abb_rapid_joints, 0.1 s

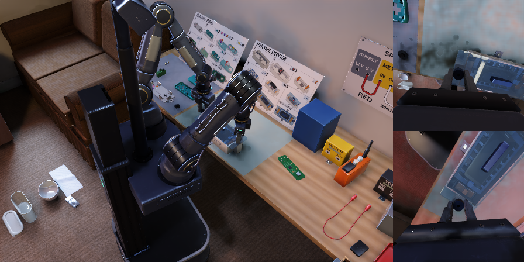R joints -9 36 11 116 -39 43 -91, 392 -103 867, 0 0 -100, 62 79 0, 25. L joints -20 28 -6 127 -31 34 64, 343 134 867, 0 0 -100, 37 -93 0, 25. Torso joints 499. Base. Camera -296 -962 2010, 34 62 -71, 88 -48 0
T_ROB_R: MoveAbsJ [-8.7,35.6,11.2,115.7,-39.1,42.9,-91.4], vmax, fine, tool0;
T_ROB_R: g_MoveTo 25.3;
T_ROB_L: MoveAbsJ [-20.3,28.2,-5.9,126.9,-30.7,34.0,63.6], vmax, fine, tool0;
T_ROB_L: g_MoveTo 25.3;
Set_torso [499.1];
Set_base [0.0,0.0,0.0];

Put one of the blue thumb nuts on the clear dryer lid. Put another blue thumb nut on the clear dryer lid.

T_ROB_R: MoveAbsJ [-8.8,36.4,10.8,115.8,-39.8,42.0,-90.9], vmax, fine, tool0;
T_ROB_R: g_MoveTo 0.4;
T_ROB_L: MoveAbsJ [-20.5,29.2,-6.3,127.1,-31.2,32.8,64.1], vmax, fine, tool0;
T_ROB_L: g_MoveTo 0.2;
